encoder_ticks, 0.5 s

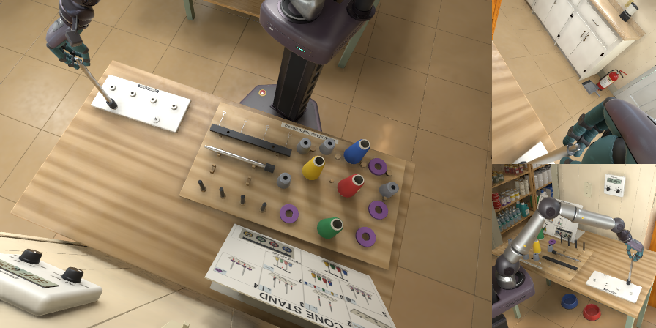R joints 19 42 -10 70 -9 34 25, 657 -305 238, -1 0 -100, 72 -69 -1, 9, tips 15 32 124, 22 59 127, 4 54 125, -13 51 122, -27 53 109. Torso joints 755. Base. Camera 764 361 871, -27 -20 -94, -65 76 2
2265,2522,1931,2843,1951,2438,2330,9,15,32,124,22,59,127,4,54,125,-13,51,122,-27,53,109,755,0,0,2048

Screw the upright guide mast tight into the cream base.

2133,2576,1763,2784,1925,2558,2629,0,16,39,123,21,52,124,4,53,124,-13,50,122,-27,52,109,755,0,0,2048
